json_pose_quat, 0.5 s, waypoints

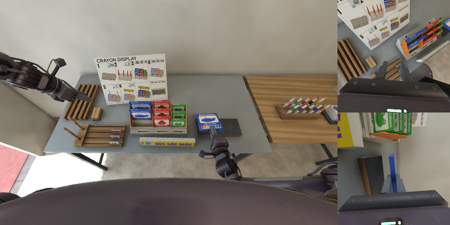R 436 -224 122, 96 5 -28, 28 4 96, 12. L 507 367 299, 32 -34 -88, -62 -78 8, 35. Base. Head 0 57. Camera 123 1 774, 54 0 -84, 0 -100 0
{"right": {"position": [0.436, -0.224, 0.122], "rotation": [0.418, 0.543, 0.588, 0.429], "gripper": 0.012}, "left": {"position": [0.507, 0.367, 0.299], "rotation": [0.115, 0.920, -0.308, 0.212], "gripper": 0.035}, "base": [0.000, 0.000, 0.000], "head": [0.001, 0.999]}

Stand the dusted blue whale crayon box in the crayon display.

{"right": {"position": [0.451, -0.158, 0.254], "rotation": [0.411, 0.293, 0.707, 0.496], "gripper": 0.000}, "left": {"position": [0.502, 0.312, 0.323], "rotation": [0.431, 0.810, -0.313, 0.244]}}
